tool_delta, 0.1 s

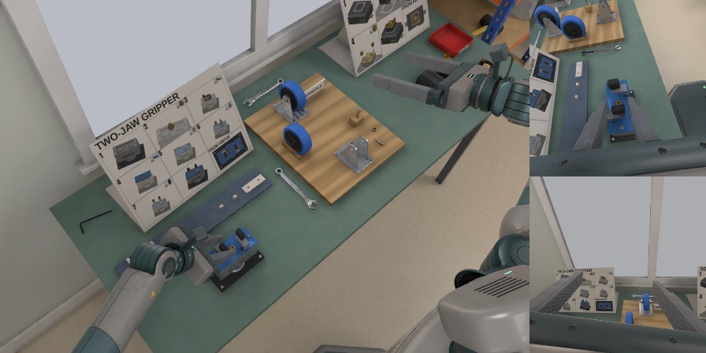R 299 696 703, -75 30 59, 66 24 72, 128. L -55 1055 456, 47 75 47, 66 4 -75, 38. Base. Camera 1212, 4 85 53, 100 -4 0

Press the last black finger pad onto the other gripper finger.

R500500500500500500500 L500500500500500500501 B500500500
